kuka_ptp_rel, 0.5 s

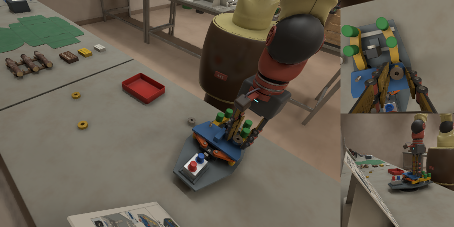R joints -22 23 36 91 0 30 -143, 539 212 116, 0 0 -100, 25 97 0, 35. Torso joints 273. Base. Camera 927 226 504, -60 -39 -70, -61 79 8

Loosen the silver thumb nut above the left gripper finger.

PTP_REL {A1 -0.19, A2 0.03, A3 0.03, A4 -0.21, A5 -0.42, A6 0.28, A7 57.65}
